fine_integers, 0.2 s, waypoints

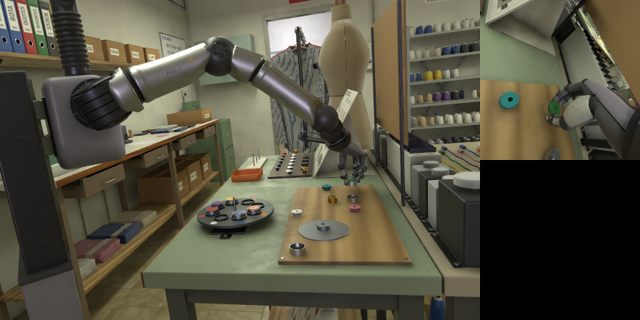R 629 -349 36, 0 0 -100, 100 -5 0, 23, tips 13 20 104, 20 55 105, 6 55 105, -8 34 51. Base. Camera -76 -975 304, 49 85 -20, 85 -52 -11
62918,-34901,3606,-22719,-21620,16,2260,1252,2010,10435,2016,5528,10529,550,5531,10502,-825,3400,5051,0,0,0

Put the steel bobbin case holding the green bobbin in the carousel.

57345,-33632,5191,-22328,-22004,17,762,1366,3396,10120,1898,4784,10335,528,4883,10284,-825,3401,4893,12,-1,-2
